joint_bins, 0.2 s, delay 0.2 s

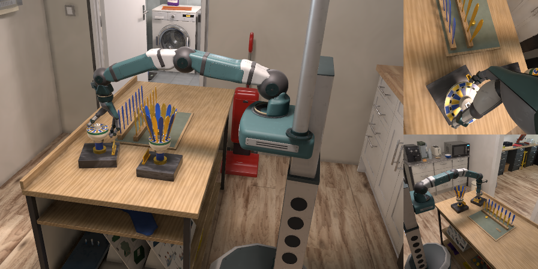R joints -4 72 40 70 145, 762 59 145, 43 38 -82, -64 -51 -58, 91, tips 15 -6 124, 24 100 125, 6 100 125. Torso joints 730. Base. Camera -47 1398 882, 23 -86 -45, -96 -27 3

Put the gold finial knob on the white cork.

128 125 134 125 128 238 128 128 128 128 128 128 128 128 128 128 128 128 128
